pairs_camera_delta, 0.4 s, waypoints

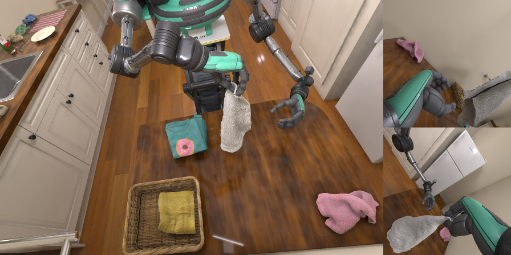R 111 -107 508, 39 62 68, 87 -50 -5, 0, tips 12 48 121, 20 54 125, 3 57 126, -13 49 122, -28 51 109. L 331 -44 718, -93 36 -7, -33 -75 57, 40, tips 15 -19 125, 21 -74 125, 4 -74 125, -13 -75 122, -28 -76 109. Base. Camera 1556, -20 -54 -82

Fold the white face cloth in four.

R: position x=+0 y=+0 z=+0 rotation rx=+0.0 ry=+0.0 rz=+0.1 thumb thumb_x=+8 thumb_y=+26 thumb_z=-15 index index_x=-1 index_y=-19 index_z=-9 middle middle_x=+2 middle_y=-12 middle_z=-6 ring ring_x=+0 ring_y=+1 ring_z=+0 little little_x=+0 little_y=+0 little_z=+0 | L: position x=-1 y=+0 z=+0 rotation rx=+0.1 ry=-0.4 rz=+0.2 grip=+1 thumb thumb_x=+0 thumb_y=+0 thumb_z=+0 index index_x=+0 index_y=+0 index_z=+0 middle middle_x=+0 middle_y=+0 middle_z=+0 ring ring_x=+0 ring_y=+0 ring_z=+0 little little_x=+0 little_y=+0 little_z=+0
